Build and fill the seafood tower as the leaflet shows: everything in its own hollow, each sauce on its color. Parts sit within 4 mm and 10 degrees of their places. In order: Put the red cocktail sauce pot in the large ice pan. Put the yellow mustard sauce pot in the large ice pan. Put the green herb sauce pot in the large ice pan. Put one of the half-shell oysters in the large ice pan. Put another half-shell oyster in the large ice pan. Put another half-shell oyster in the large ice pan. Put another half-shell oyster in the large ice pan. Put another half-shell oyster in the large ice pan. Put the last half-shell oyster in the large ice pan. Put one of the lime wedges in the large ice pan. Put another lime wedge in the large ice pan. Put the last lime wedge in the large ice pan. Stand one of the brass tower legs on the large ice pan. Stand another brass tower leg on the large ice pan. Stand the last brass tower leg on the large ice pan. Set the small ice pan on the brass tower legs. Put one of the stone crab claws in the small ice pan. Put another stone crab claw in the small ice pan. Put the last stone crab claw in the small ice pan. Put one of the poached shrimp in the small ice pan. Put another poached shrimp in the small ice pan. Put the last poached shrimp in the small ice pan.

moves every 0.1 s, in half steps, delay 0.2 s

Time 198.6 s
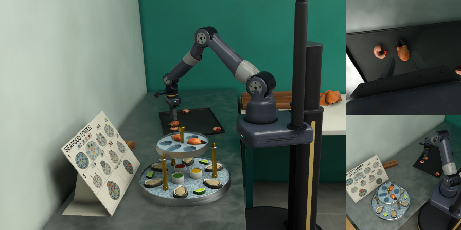C518 R490676767500600500471500596049e538558731

R503532500
R503516500500500500480
R503508500
R501504498
hold
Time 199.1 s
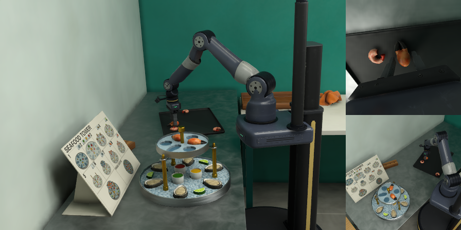C518 R490683767500600500472500596037e536563733

R501500498
hold
R501500498500500500495
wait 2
R501482498
R500460500
R500434500
R502418494
